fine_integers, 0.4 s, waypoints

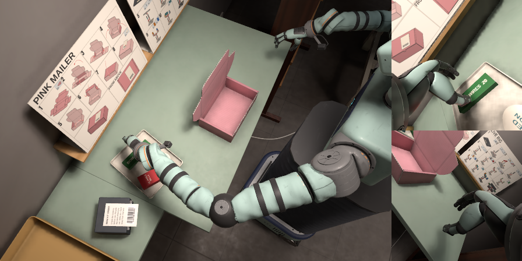R 399 -256 149, 16 7 -98, 89 41 17, 49, tips 13 8 104, 18 70 106, 3 70 105. L 623 429 90, 13 -2 -99, -99 10 -13, 55, tips 13 -6 104, 18 -73 105, 3 -73 105. Base. Camera 215 633 1178, 23 -33 -92, -81 -59 1
39874,-25573,14904,16351,25625,2260,4947,1302,830,10432,1800,7048,10573,326,7025,10545,62305,42886,9000,-20454,22615,-1567,5455,1253,-569,10408,1792,-7260,10487,310,-7307,10475,0,0,0

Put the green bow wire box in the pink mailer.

39824,-25578,14922,16351,25629,2261,4984,1318,803,10431,1798,7069,10573,414,7017,10621,62587,43008,4609,-20681,22297,-1549,5502,1253,-749,10408,1790,-7069,10487,311,-7169,10476,20,24,-1
